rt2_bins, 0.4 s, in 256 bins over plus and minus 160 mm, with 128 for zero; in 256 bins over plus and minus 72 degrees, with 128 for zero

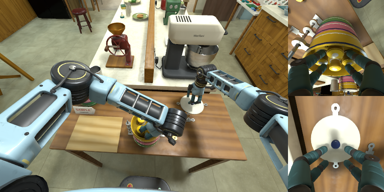R 594 -264 62, 0 0 -100, -100 -2 0, 36, tips 18 -26 131, 19 26 131, -19 26 131, -19 -26 131. L 362 -7 140, 30 31 -90, -72 69 0, 44, tips 19 30 131, 19 -31 131, -19 -29 131, -19 29 131. Base. Head 4 53. Camera 129 3 682, 60 4 -80, 6 -100 0

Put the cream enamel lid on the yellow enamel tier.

0 129 128 110 128 128 128 174 128 128 128 128 128 128 128 128 128 128 128 128 129 143 155 127 129 133 154 128 128 128 128 128 128 128 128 128 128 128 128 128 128 128 128 128
